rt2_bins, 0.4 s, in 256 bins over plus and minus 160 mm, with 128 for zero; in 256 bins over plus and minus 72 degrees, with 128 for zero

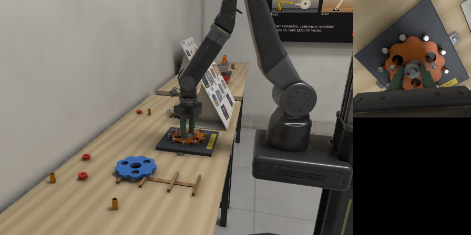R 425 12 39, 1 0 -100, -49 -87 -1, 35. Base. Camera 184 1013 494, 26 -90 -35, -96 -27 0

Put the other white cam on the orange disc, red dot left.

0 129 128 128 128 128 127 140 128 128 128
